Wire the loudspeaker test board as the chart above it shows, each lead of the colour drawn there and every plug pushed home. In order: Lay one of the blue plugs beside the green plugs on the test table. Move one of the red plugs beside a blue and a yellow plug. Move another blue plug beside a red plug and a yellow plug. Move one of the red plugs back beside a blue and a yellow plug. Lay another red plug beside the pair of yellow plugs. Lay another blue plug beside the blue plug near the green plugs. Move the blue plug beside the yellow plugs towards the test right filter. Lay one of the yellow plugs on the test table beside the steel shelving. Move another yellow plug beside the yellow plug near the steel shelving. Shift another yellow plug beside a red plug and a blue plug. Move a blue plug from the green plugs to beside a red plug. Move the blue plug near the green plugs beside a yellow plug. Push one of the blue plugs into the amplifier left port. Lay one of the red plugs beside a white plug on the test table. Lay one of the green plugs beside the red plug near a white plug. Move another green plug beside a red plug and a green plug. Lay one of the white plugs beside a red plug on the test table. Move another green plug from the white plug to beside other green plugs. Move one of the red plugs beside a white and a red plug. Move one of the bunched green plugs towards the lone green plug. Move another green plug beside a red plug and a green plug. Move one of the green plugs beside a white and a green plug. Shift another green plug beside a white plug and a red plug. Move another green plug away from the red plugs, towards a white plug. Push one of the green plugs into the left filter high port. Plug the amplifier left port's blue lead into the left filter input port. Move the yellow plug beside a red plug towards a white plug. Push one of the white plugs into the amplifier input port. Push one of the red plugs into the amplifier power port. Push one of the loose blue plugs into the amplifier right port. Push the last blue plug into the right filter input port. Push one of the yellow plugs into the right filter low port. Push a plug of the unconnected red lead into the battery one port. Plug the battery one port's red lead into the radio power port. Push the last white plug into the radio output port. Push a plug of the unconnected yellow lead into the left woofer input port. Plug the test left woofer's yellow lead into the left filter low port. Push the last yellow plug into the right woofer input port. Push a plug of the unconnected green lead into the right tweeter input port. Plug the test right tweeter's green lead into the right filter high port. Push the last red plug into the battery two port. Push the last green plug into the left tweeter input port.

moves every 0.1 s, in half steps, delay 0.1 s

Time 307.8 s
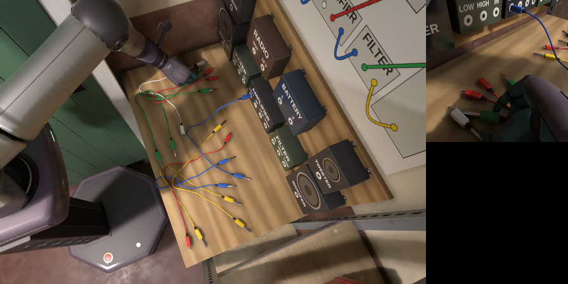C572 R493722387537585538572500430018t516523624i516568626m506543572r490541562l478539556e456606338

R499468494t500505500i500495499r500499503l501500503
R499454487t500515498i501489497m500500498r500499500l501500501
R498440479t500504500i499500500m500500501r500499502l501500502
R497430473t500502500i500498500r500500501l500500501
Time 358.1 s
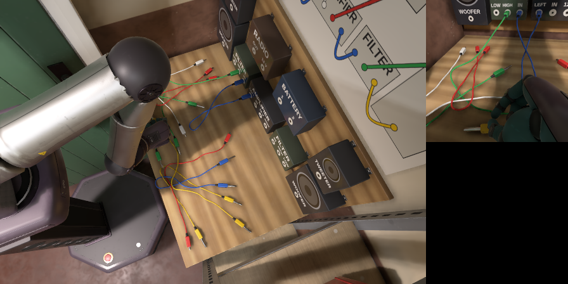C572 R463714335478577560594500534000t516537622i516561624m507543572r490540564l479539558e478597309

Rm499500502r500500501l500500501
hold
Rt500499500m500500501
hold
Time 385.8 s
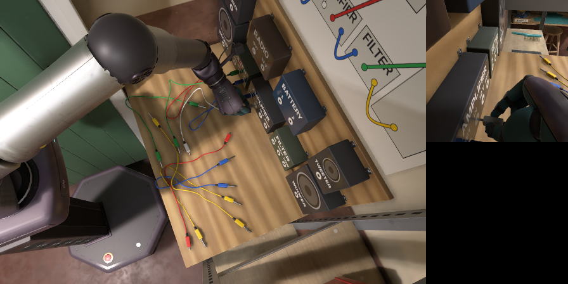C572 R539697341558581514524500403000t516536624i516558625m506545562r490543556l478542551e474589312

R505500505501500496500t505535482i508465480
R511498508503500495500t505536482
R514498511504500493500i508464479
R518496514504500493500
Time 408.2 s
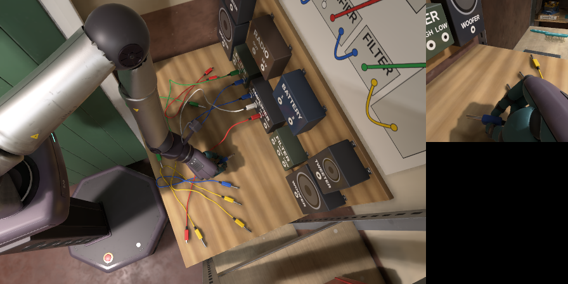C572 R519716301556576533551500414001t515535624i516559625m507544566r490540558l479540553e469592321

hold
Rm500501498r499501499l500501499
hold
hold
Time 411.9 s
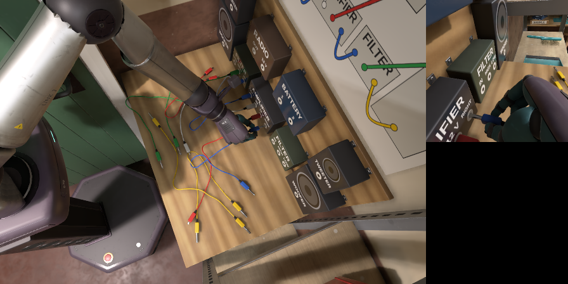C572 R542697322562575525537501407001t517535625i516559625m507545563r490543556l478541551e461582324

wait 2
R502498498500494500500t501511496i502489496
R506498499500488500500t502516494i503484494e494504507
R512498502500484500500t502517494
R513498505500482500500
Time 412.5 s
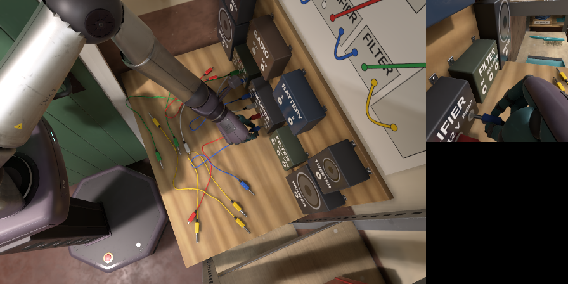C572 R543697322561575527540500408001t517536624i516559625m507545563r490543556l478541551e461582324

R516496510500486498500t502518494i503481493
R520496514t502522491i503478490
R521496519t502525489i504474488
R521498519500498500500t503528487i502470485
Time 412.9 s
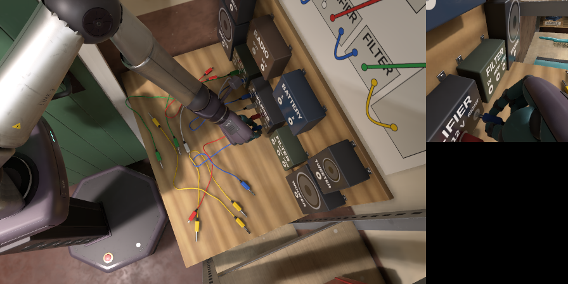C572 R545697323559575530546500411000t516536624i523559626m507545563r490543556l478541551e460582325

R522494523t506532484i500468482
R524498521t510535482i505465480
R524498521i507466481
R524498521t508535482i507466481
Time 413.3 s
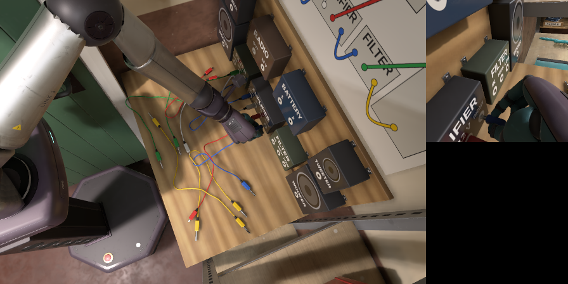C572 R547697324559575530545500411000t512537624i516558625m507545563r490543556l478541551e461583325

hold
hold
hold
hold
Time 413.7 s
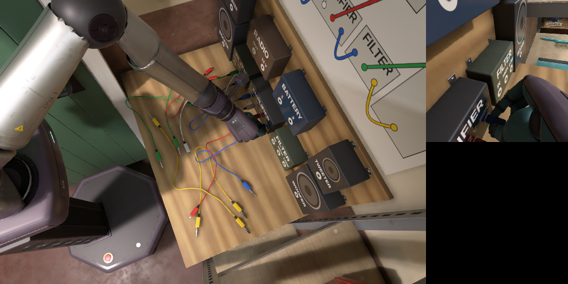C572 R549697325559575530545500411000t511537624i516559625m507545563r490543556l478541551e462584324

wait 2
R503500507
R500500498t507526488i505473487
R498500498t502509497i501490497
Rt500499500i500501500
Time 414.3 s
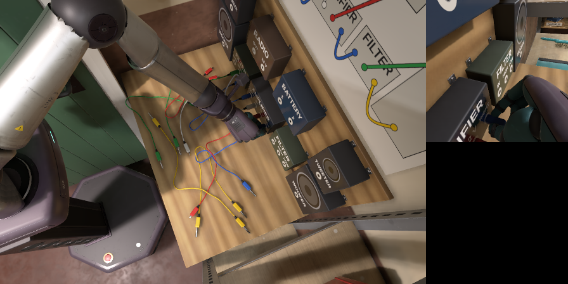C572 R549697325559575530546500411000t511537624i516559625m507545563r490543556l478541551e462584324

Rt499497500i499503500
Rt500496500i500505500
Rt502493500i499506500m500499505r500500503l500500503
Rt503495500m500499504r500499504l500499503
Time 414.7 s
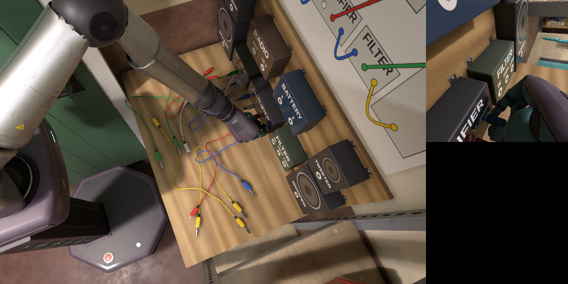C572 R549697325559575531546500411005t511534624i515563625m507545563r490543556l478541551e462583324

Rt503497500i500501500m500499508r500498507l501498506
Rt502499501i500498500r500499504l500499503
R495492495t502499501m499501504r500501504l500500503
R489486492m499500502r500500502l500500502
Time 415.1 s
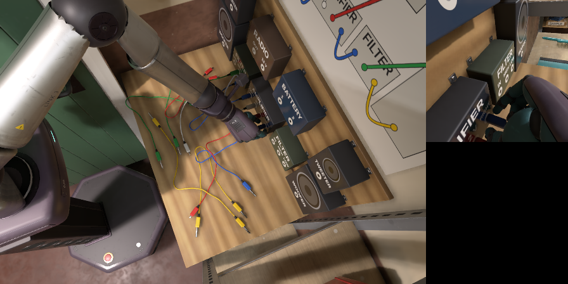C572 R549697325559575531546500411010t514529624i515566625m507543571r490541562l478540556e462583324

R475474485m500500502r500500502
R459464479i500501500m500500502
R439456469i500501500m500500502r500499501l501500501
R423452459500504500500t500499500r500499501
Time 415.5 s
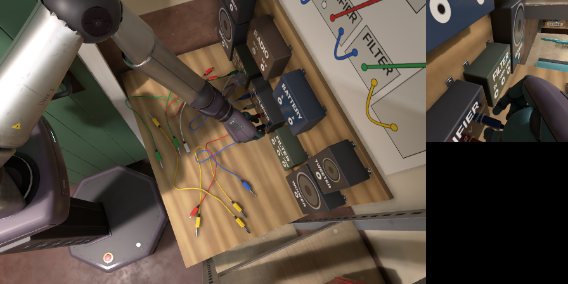C572 R546694324559575531546500411011t515529625i515565625m506543573r490541565l478540558e460580324

R417458448500510500500m500500501
R420464443500518500500r500500501l500499501
R438476436500530500500
R457484432500540502500e489482496
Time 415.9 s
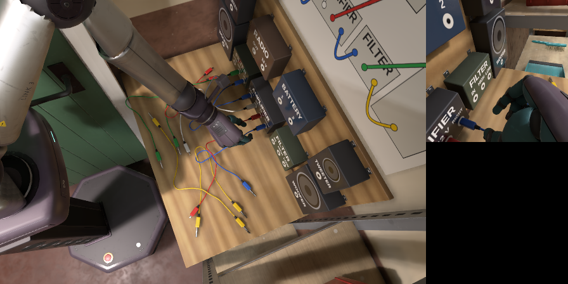C572 R534687317560575529543500410012t515528625i515566626m506543574r490540566l479539559e454570322

R474494429500546502500
R486502430500550502500
R493516437500552502500
R495528446500554502500
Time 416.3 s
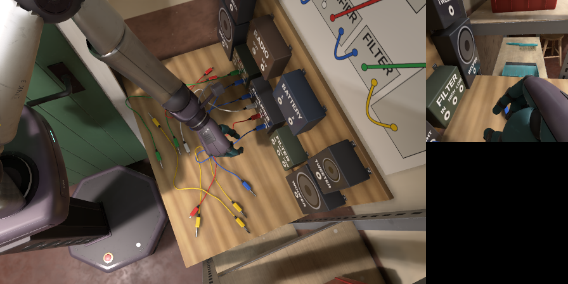C572 R529686307564575517525500403012t515528625i515566626m506543574r490540566l479539560e454568321

R496544460500554502500
R496558469502554502500
R497568477502552502500
R496572479502552502500
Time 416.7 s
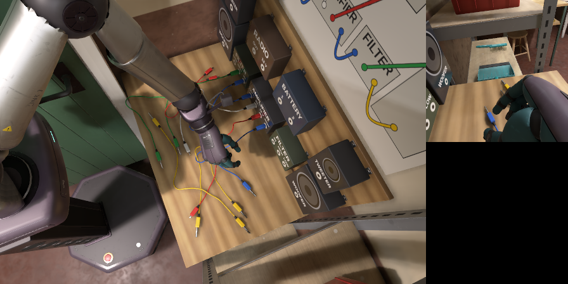C572 R528691298566575495493500400012t515528625i515566626m506543574r490540566l479539560e460574320

R498568481502548502500
R497560485502544502500
R499546487502534502500
R498534491500524502500
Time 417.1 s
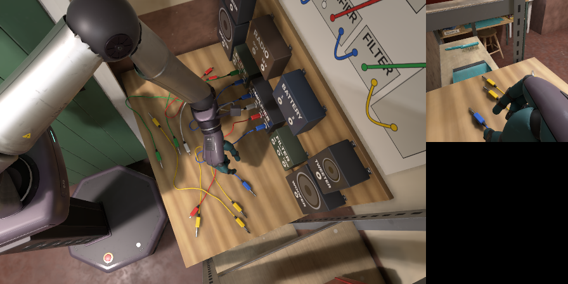C572 R528702295561576479467500406012t515528625i515566626m506543574r490540566l479539560e468586318

hold
R499510496500506500500
hold
hold
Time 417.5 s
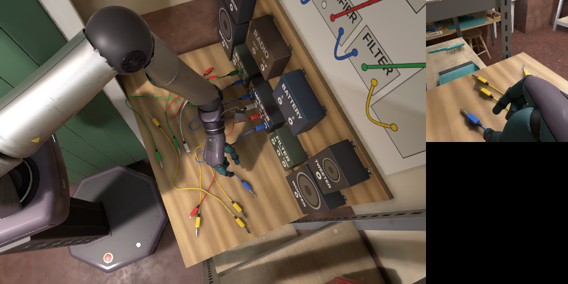C572 R528707294558577472457500410012t515528625i515566626m506543574r490540566l479539560e471591318

hold
R504504491500498500500t500499500i500501500
R511512484500494500500t500498500i500502500
R523524470500488500500
R533536458500482500500t500498500
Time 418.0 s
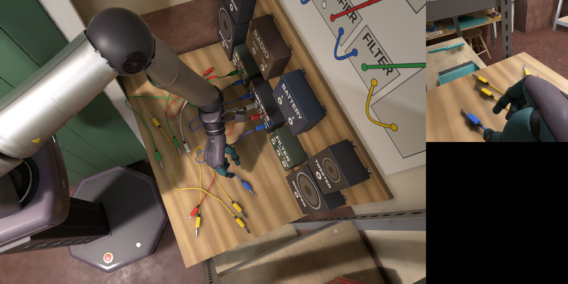C572 R529707293558576473458500409013t515527625i515567626m506543574r490540566l479539560e472592317

R539544451502478500500e515536495
R541548449502478500500
R535548458500482500500
R529546469500488500500
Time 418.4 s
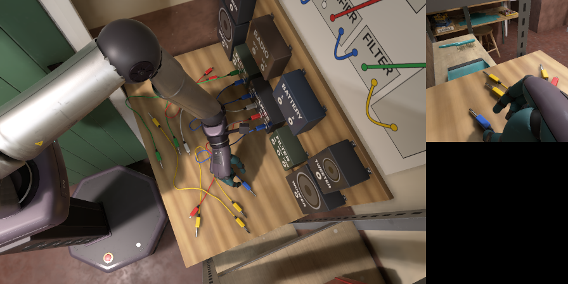C572 R534714287561577479467500406016t515525625i515568626m506543574r490540566l479539560e474597316

R518540481
R511534488
R503524495
R500518498
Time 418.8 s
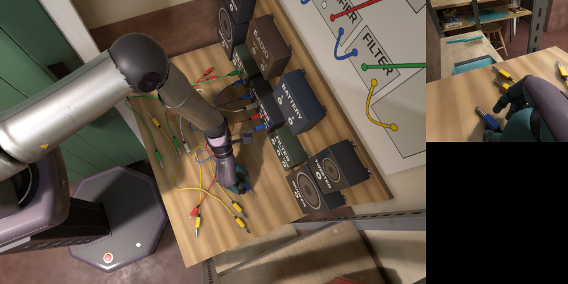C572 R538720283561577482472500404016t515525625i515568626m506543574r490540566l479539560e476603315

hold
hold
R498502498
Rt499506500i500495500
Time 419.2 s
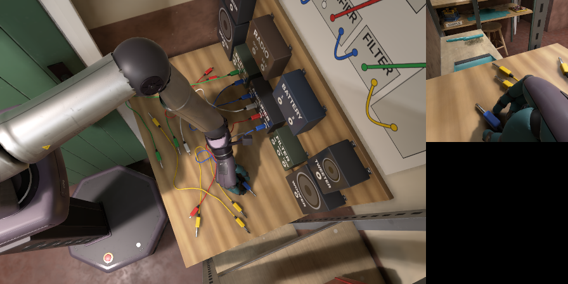C572 R539723283562577482472500404015t516525625i515568626m506543574r490540566l479539560e476605315

hold
Rt499506500i500494500
Rt499506500i500494500
Rt499506500i500494500
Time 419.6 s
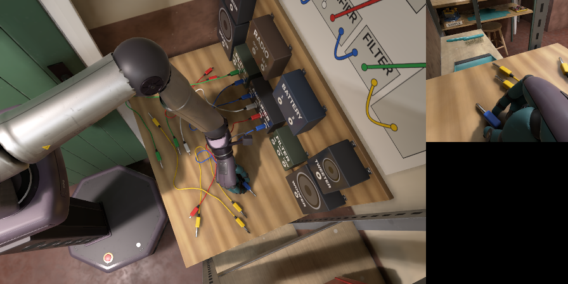C572 R539723283562577482472500404008t516530625i515563626m506543574r490540566l479539560e476605315

Rt499506500i501493500
Rt499505499i501496499
Rt500509497i502490497m500500499r500500499l500500499
Rt500517493i502483493m500500497r500500497l501500497
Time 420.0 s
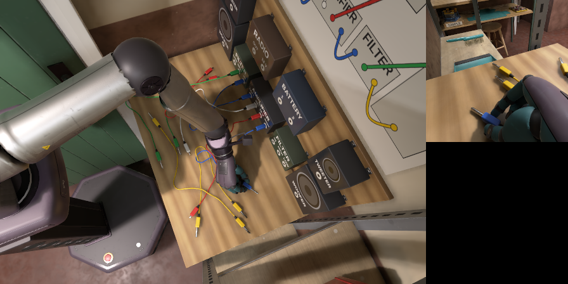C572 R539723283562577482472500404003t516534625i516560626m506543574r490540566l479539560e476605315

Rt501523491i503478491
R496498497m500500497r500500497l501501497
R496492497i504479491m500500497r500500497l501501497
R494478499m500500497
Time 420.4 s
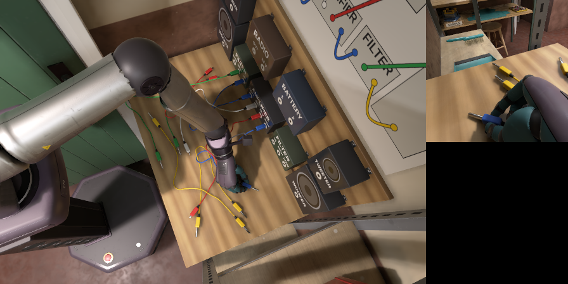C572 R539723283562577482472500404000t516536624i516558626m506544571r490540563l479539556e476605315

R494458501t501515495i502485494m500500497r500500497l500500498
R492448500t501510497i502490497m500500497r500500497l500500498
R489446502m500500497l500500498
R490458500m500500497r500501497l500501498
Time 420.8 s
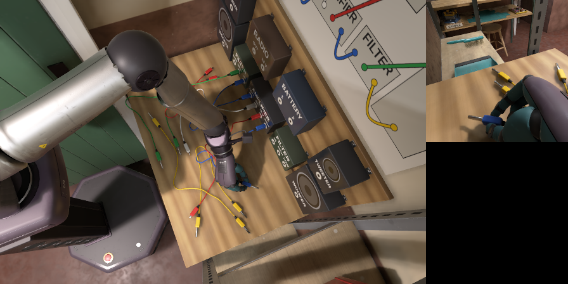C572 R538717283562577482472500404000t515536624i516558626m506544567r490540559l479540553e476600315

Rm500500497
hold
Rm500501498r499501499l500501499
hold
